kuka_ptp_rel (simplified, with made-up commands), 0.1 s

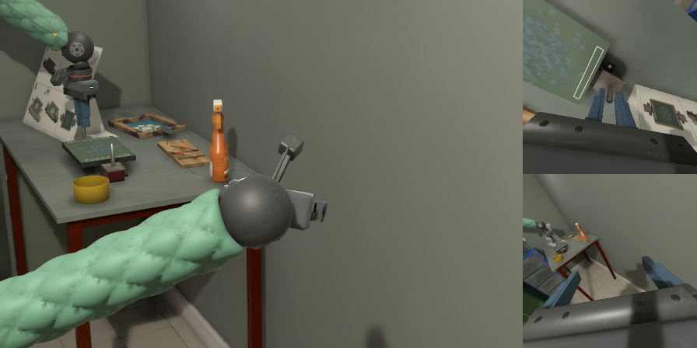R joints 19 26 4 91 93 -81 124, 817 -335 243, 34 90 -27, 91 -39 -13, 110. L joints 2 92 -38 92 -89 54 -147, 510 817 83, 0 0 -100, -53 85 0, 19. Torso joints 757. Base. Camera 584 -1394 639, 18 93 -31, 98 -19 -1

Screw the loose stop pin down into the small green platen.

L: PTP_REL {A1 -0.06, A2 0.13, A3 -0.07, A4 0.07, A5 0.08, A6 -0.17, A7 11.97}
L: GRIP(23.8)
